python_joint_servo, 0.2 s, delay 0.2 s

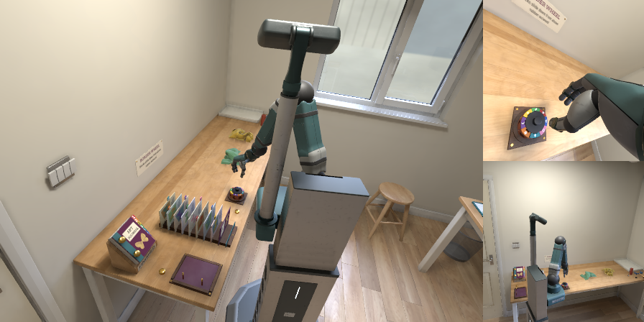R joints -42 19 139 -15 0, 368 294 170, 0 0 -100, 75 67 0, 42, tips 15 18 124, 21 75 125, 4 75 125. Torso joints 701. Base. Camera -769 291 967, 84 0 -53, 5 -99 9
arm.servo_j([-0.727, 0.331, 2.429, -0.263, -0.002])
arm.gripper.move(0.042)
arm.move_thumb(0.015, 0.018, 0.124)
arm.move_index(0.021, 0.075, 0.125)
arm.move_middle(0.004, 0.075, 0.125)
torso.move(0.701)
base.move(0.000, 0.000, 0.000)

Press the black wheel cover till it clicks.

finish()
